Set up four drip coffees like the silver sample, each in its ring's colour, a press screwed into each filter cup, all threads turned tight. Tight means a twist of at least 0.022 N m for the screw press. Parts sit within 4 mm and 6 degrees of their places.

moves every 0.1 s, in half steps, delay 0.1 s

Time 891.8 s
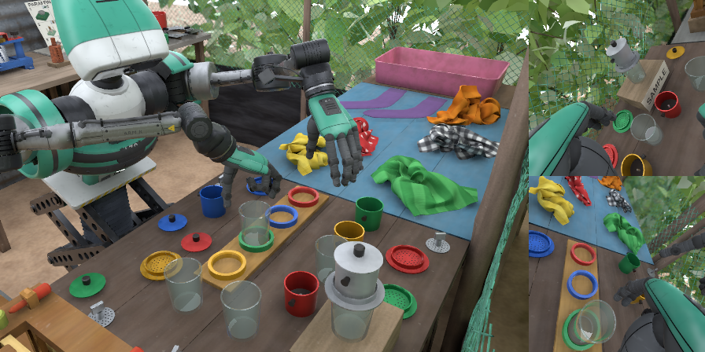C530 R491621443500600500591500542081t515499625i524595626m506596626r490540565l479539559e391573405 L530606441500600500461500592096t515512623i521394624m504394625r487393622l472396602e505588540

R459430441501504502500e452498489
R461434444501504502500e458500491
R468446454
R476464468
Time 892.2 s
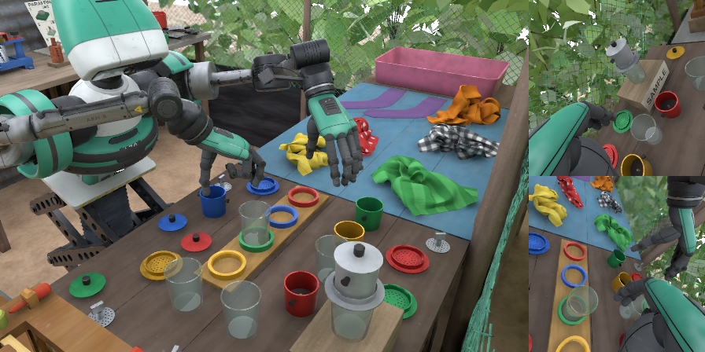C530 R482607431500600500592500539081t515499625i524595626m506596626r490540566l479539559e381572403 L530606441500600500461500592096t515512623i521394624m504394625r487393622l472396602e505588540

R489480483
hold
hold
hold
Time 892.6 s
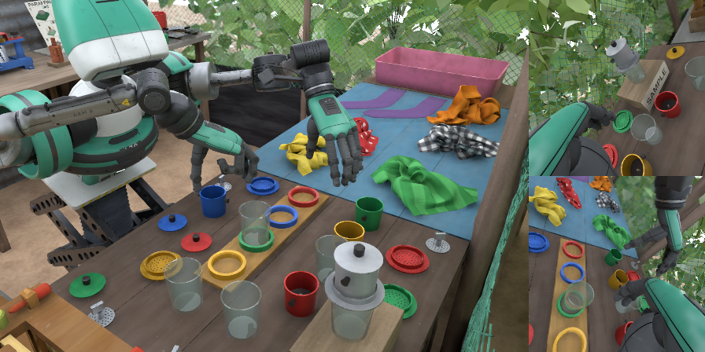C530 R480603427500600500592500539081t515499625i524595626m506596626r490540566l479539559e378572402 L530606441500600500461500592096t515512623i521394624m504394625r487393622l472396602e505588540

R501500502500502500500 B500501498
B501504489
B501509474
R500500500 B502515459
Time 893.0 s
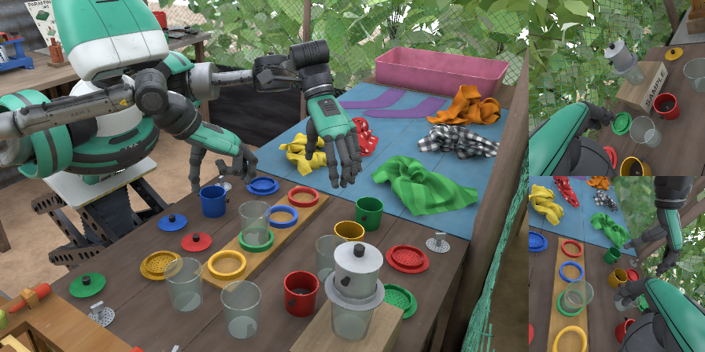C530 R479603426500600500593500536081t515499625i524595626m506596626r490540566l479539559e377571403 L529605438500600500463500593096t515512623i521394624m504394625r487393622l472396602e506588539

B503520447
B504524437
B505526431
B505526428
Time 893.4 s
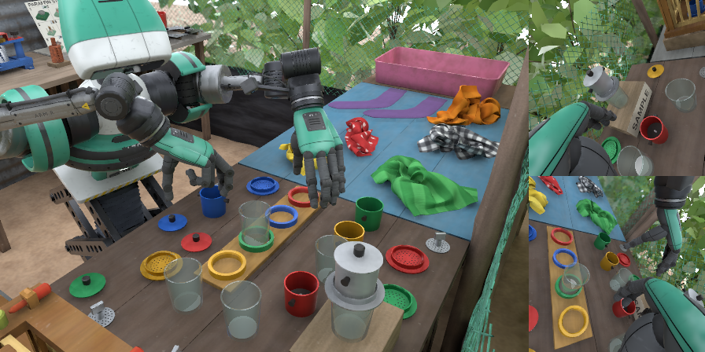C530 R467604417500600500598500520081t515499625i524595626m506596626r490540566l479539559e364571411 L518606421500600500479500598096t515512623i521394624m504394625r487393622l472396602e512588526

B505526429
B504524433
B504521441
B503517452
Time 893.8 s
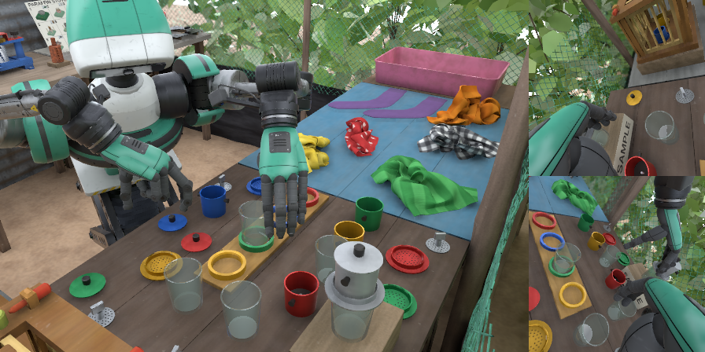C530 R451604409500600500600500500081t515499625i524595626m506596626r490540566l479539559e348571424 L502606402500600501499499600096t515512623i521394624m504394625r487393622l472396602e517588505

B502513465
B501507480
hold
hold
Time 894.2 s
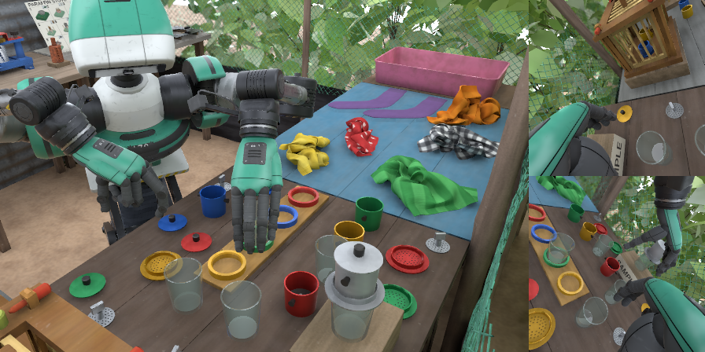C530 R443604407500600500600500491081t515499625i524595626m506596626r490540566l479539559e341571432 L493606395500600501508499600096t515512623i521394624m504394625r487393622l472396602e518588494

hold
hold
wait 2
Li501500500r500507501l500501501
Li502500500m501500500r500533498l502518507
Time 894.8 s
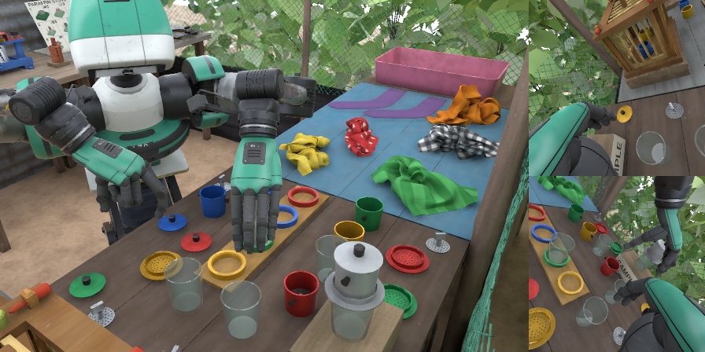C530 R443604407500600500600500491081t515499625i524595626m506596626r490540566l479539559e341571432 L493606395500600500508500600096t515512623i521394624m504394625r487393622l472396602e518588495

Li502500500m502500500r501561474l505549500
Lr502554453l507562474
Lr500528451l504541454
Lr501506474l501514462
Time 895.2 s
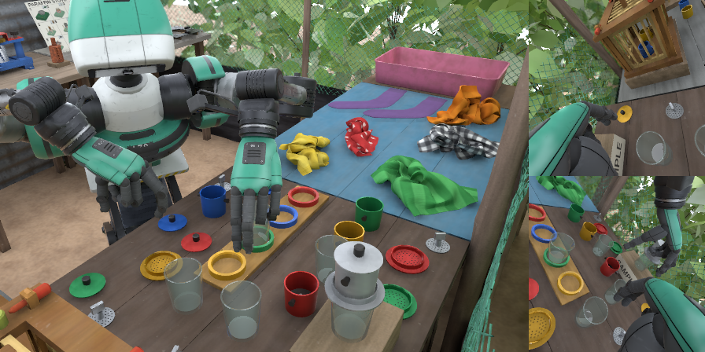C530 R443604407500600500600500491081t515499625i524595626m506596626r490540566l479539559e341571432 L493606395500600500508500600096t515512623i523394624m506394625r488458585l478457590e518588495

Lr501501493l500500481
Lr501500498l501500497
L509502506t500495501i501508501m500505500r500500496l501500497
L528510517500498500500t500490501m500510500
